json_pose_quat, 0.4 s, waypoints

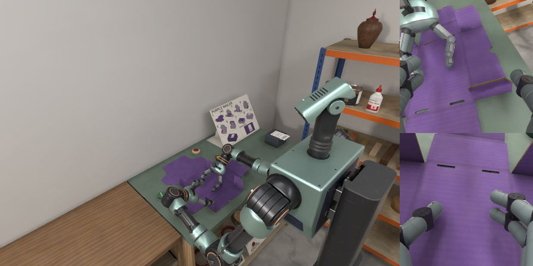R 583 22 34, -3 77 -64, 98 14 13, 56, tips 0 -37 145, 12 36 146, -12 36 146. L 496 118 106, 1 -88 -48, -94 15 -30, 105, tips 0 62 146, 12 -60 147, -12 -60 147. Base. Camera -195 714 1008, 66 -55 -51, -66 -75 -4
{"right": {"position": [0.583, 0.022, 0.034], "rotation": [0.279, -0.573, -0.702, -0.318], "gripper": 0.056, "thumb": [0.000, -0.037, 0.145], "index": [0.012, 0.036, 0.146], "middle": [-0.012, 0.036, 0.146]}, "left": {"position": [0.496, 0.118, 0.106], "rotation": [0.292, 0.499, -0.700, 0.420], "gripper": 0.105, "thumb": [0.000, 0.062, 0.146], "index": [0.012, -0.060, 0.147], "middle": [-0.012, -0.060, 0.147]}, "base": [0.000, 0.000, 0.000]}

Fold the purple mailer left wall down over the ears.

{"right": {"position": [0.582, 0.023, 0.010], "rotation": [0.279, -0.578, -0.699, -0.316], "thumb": [0.000, -0.038, 0.145]}, "left": {"position": [0.478, 0.096, 0.039], "rotation": [0.329, 0.558, -0.645, 0.406], "gripper": 0.106, "thumb": [0.000, 0.062, 0.145], "index": [0.012, -0.061, 0.147], "middle": [-0.012, -0.061, 0.147]}}
